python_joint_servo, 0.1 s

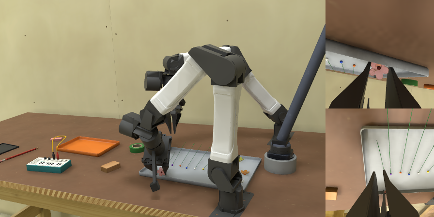R joints 43 42 53 78 73 -63, 385 24 93, -11 30 -95, -95 -30 1, 12. L joints 0 -3 138 30 48 -66, 327 217 18, 21 -67 -71, 95 31 -2, 27. Camera -225 1087 483, 51 -83 -24, -86 -51 -5
right.servo_j([0.756, 0.731, 0.918, 1.357, 1.273, -1.101])
right.gripper.move(0.012)
left.servo_j([-0.009, -0.061, 2.401, 0.528, 0.831, -1.155])
left.gripper.move(0.027)

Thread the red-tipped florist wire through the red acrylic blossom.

left.servo_j([-0.009, -0.061, 2.403, 0.525, 0.830, -1.158])
left.gripper.move(0.026)
